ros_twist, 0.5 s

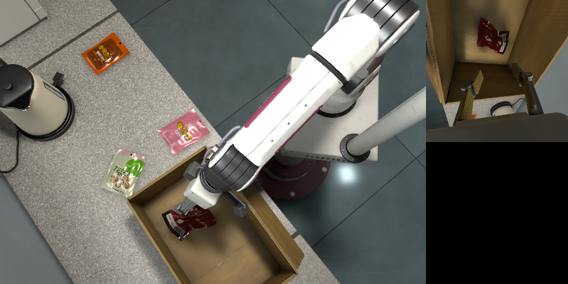R 401 386 1051, 34 12 -93, 35 90 25, 72. Camera 331 487 1966, 3 -25 -97, -99 -12 0

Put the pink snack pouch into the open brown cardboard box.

twist: {linear: {x: 0.015, y: -0.085, z: 0.096}, angular: {x: 0.38, y: 0.26, z: -0.56}}
gripper: {position: 0.072}
